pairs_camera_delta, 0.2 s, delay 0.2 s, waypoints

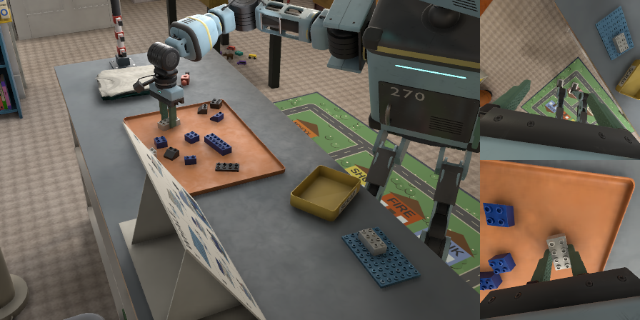R -219 -120 1568, 0 84 54, -68 -40 62, 30. L 541 -22 1030, 0 84 55, -89 -25 39, 110. Base. Camera 780, 0 -84 -55

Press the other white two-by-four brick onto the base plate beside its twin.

R: position x=+0 y=-8 z=-5 rotation rx=+0.0 ry=-0.2 rz=+0.1 grip=-30 | base forward=+0 left=+0 turn_left=+0.0
